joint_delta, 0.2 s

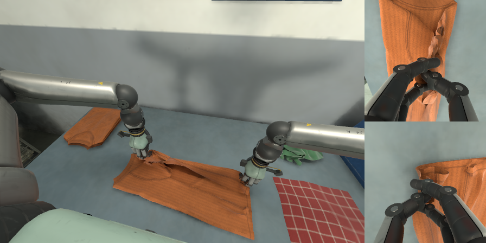R joints 98 45 -119 117 -68 -2 -17, 427 -228 74, -6 0 -100, -100 6 6, 0, tips 0 2 141, 23 -14 140, 0 16 150, -23 -13 140. L joints 112 53 -119 126 -73 6 -23, 413 256 158, -5 -1 -100, 100 -6 -5, 0, tips 0 1 140, 23 14 139, 0 -13 151, -23 10 140. Torso joints 763. Base. Head 12 45. Camera 135 17 692, 69 15 -71, 21 -98 0

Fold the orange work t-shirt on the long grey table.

R499494503477499512492500t500518487i500500500m500475490r500498499 L502482508459493526471501t500483489i500500500m500528487r500501499
